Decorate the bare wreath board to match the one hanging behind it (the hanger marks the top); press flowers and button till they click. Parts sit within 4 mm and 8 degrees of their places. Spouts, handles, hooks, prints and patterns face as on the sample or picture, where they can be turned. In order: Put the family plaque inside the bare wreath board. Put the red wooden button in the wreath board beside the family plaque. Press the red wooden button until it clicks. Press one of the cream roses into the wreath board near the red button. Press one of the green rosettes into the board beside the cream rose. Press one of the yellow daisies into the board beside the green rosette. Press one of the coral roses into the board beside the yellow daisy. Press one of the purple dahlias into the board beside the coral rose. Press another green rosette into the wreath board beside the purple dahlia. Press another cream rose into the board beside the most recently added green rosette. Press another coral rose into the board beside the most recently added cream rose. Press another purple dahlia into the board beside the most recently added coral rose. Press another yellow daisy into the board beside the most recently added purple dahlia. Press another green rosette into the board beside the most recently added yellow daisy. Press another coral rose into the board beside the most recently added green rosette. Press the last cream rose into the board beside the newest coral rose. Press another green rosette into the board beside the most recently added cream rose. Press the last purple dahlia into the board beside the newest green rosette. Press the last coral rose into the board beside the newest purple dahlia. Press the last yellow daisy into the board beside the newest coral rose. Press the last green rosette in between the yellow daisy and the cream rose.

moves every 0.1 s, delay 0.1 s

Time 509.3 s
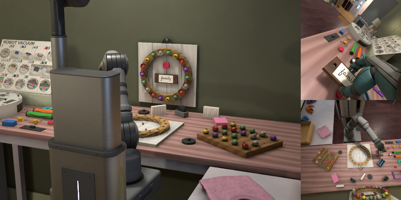C515 R434629714500600500419500559043t513511605i520566605m505567605e471564626

R560500471500543500500
R560500471500543500500
R560500471500543500500
R559500471500542500500
R559500471500542499500
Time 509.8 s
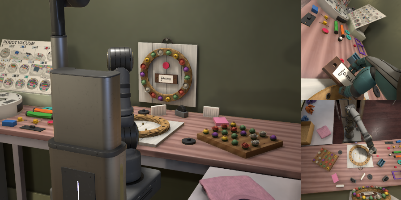C515 R458629703500600500466500594043t513511605i520566605m505567605e476558605

R559500472500542499500
R559501472500543499500
R557504474499542499500
R548516478499538499500
R535526485499531499500
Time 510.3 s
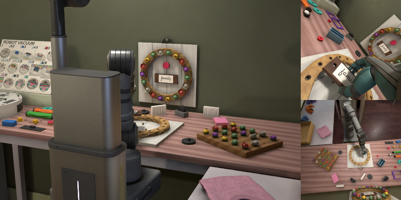C515 R480630692500600500523500597043t513511605i520566605m505567605e477558591

R520529492500522499500
R510523496500513500500
R504514499
hold
R501502500
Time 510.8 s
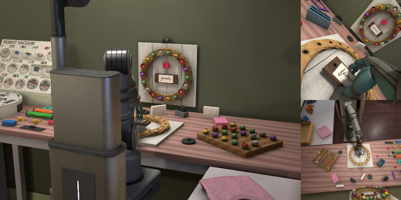C515 R485639689500600500542500591043t513511605i520566605m505567605e475558594

hold
hold
hold
hold
R500500501
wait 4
R501502501
R501504501
R501506501
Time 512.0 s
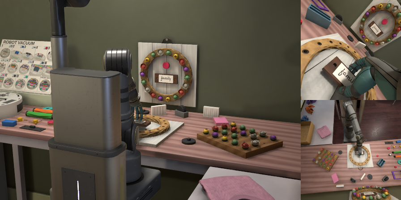C515 R485639690500600500542500591043t513511605i520566605m505567605e475558594

R501507500
R501507500
R501508500
R501508501
R501508501
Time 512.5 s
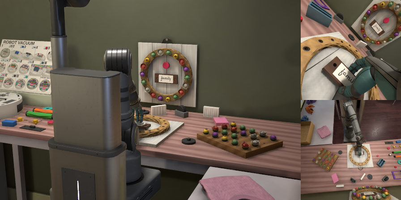C515 R485642690500600500542500591043t513511605i520566605m505567605e475558596

R501507500
R501507500
R500506500
hold
hold
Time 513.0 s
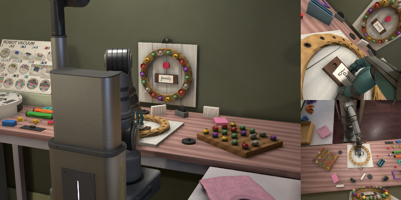C515 R485645690500600500542500591043t513511605i520566605m505567605e475557598

R501500500
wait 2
Rt501512499i500494500m500494499
R501499500t500503500i500498500m500499500
R501498500t500499500i500501500m500501500
R501497500t500499500i500502500m500501500
R500490501t500499500i500502500m500502500
R499480501500498501500t500498500i500503500m500502500
R496465502500495500500t500495500i500505500m500505500
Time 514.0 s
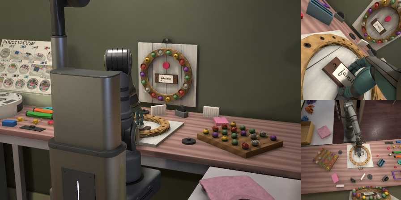C515 R485643690500600500542500591048t513509605i520569605m505569605e475558596

R489455503500492500500t500496500
R471460509500490500500
R454473514500490500500
R440488518500489500500
R435496519500489500500
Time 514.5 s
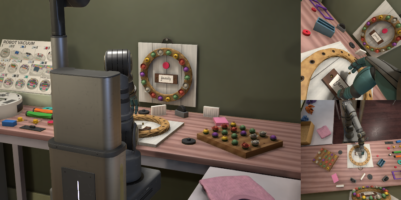C515 R476630693500600500532500595056t513505605i520573605m505573605e475558594

R433499519500489501500
R432500520500489501500
R432500520500490501500
R432500520500490501500
R432500519500489500500
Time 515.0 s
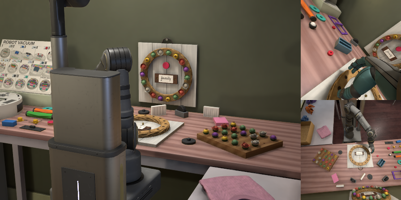C515 R448629701500600500517500599056t513505605i520573605m505573605e473558606

R433500519500489500500
R432500520500489500500
R433500520501489501500e480515540
R433500520501489501500
R433500519501489501500
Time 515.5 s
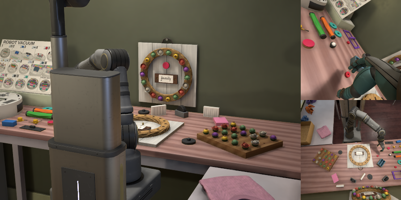C515 R421629709501600499502501600056t513505605i520573605m505573605e467563623

R433500519500489501500
R434502519500490500500
R436507519500490500500
R441515517501489500500
R457528513501489501500
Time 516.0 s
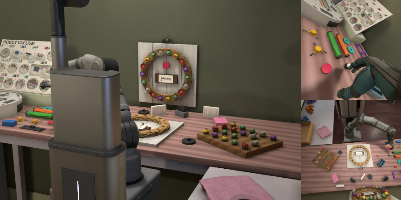C515 R394631717501600499488501599056t513505605i520573605m505573605e454576638

R476537507501489501500
R491535503500492501500
R498525501
R500514500
hold
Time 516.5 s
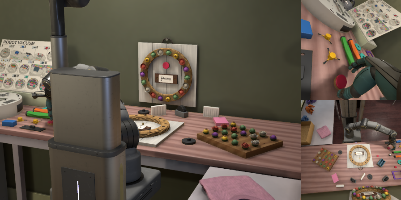C515 R385643719501600499476501597056t513505605i520573605m505573605e451581642

hold
hold
hold
R501503500
R502507499
R502511499
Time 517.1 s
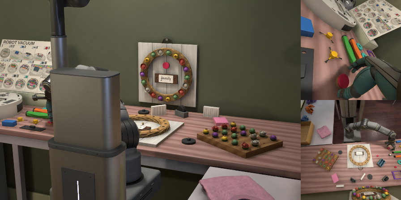C515 R385644719500600499476501597056t513505605i520573605m505573605e451581642

R502512499
R501509500
R501507500
hold
hold
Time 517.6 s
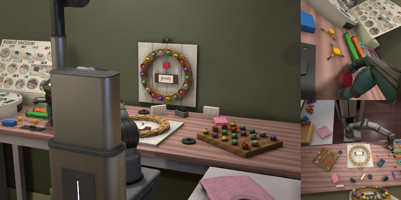C515 R385648719500600500476501597056t513505605i520573605m505573605e451582643

hold
hold
R500499500t500504500i500496500m500495500
R500499500501499500500
Rt500504500i500495500m500495500
Rt500504500i500495500m500495500
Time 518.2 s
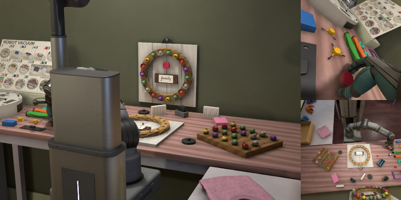C515 R385648719501600500475500597049t513508605i520570605m505569605e450582643

Rt500504500i500495500m500495500
Rt500504500i500495500m500495500
Rt500504500i500495500m500495500
Rt500504500i500495500m500495500
Rt500504500i500494500m500495500
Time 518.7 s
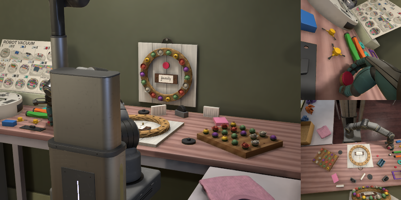C515 R385648719501600500475500597035t513514605i520562605m505561605e451582643

Rt500505500i500494500m500495500
Rt500505500i500494500m500495500
Rt500503500i500498500m500499500
Rt500508499i499497499m500498499
R501498500t501514497i499495498m500495498
R501490500t501515497i499494498
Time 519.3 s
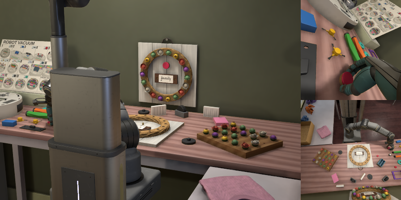C515 R385648719501600500475500597030t513516605i520558606m505558605e451582643

R501480500500501501500t501516496i499491498m500492497
R502463499500502501500t501515497
R506452499500503500500
R522451497500503500500
R541461495499503500500
